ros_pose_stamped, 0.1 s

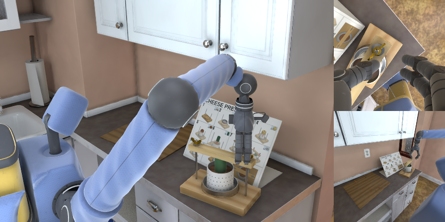R 642 -298 1144, 0 0 -100, -56 -83 0, 40, tips 0 -30 176, 15 33 178, -15 33 178. Base. Camera -135 -1251 1826, 42 82 -39, 88 -46 -3
pose: {position: {x: 0.6425, y: -0.2981, z: 1.1443}, orientation: {x: 0.956, y: -0.294, z: -0.002, w: 0.001}}
gripper: {position: 0.0401}
thumb: {thumb_x: 0.0000, thumb_y: -0.0301, thumb_z: 0.1759}
index: {index_x: 0.0152, index_y: 0.0325, index_z: 0.1778}
middle: {middle_x: -0.0152, middle_y: 0.0325, middle_z: 0.1781}
base: {forward: 0.0000, left: 0.0000, turn_left: 0.000}

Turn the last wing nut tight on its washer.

pose: {position: {x: 0.6637, y: -0.2931, z: 1.1437}, orientation: {x: 0.956, y: -0.294, z: -0.003, w: -0.001}}
gripper: {position: 0.0439}
thumb: {thumb_x: 0.0000, thumb_y: -0.0333, thumb_z: 0.1766}
index: {index_x: 0.0152, index_y: 0.0322, index_z: 0.1780}
middle: {middle_x: -0.0152, middle_y: 0.0324, middle_z: 0.1782}
base: {forward: -0.0001, left: 0.0000, turn_left: 0.000}
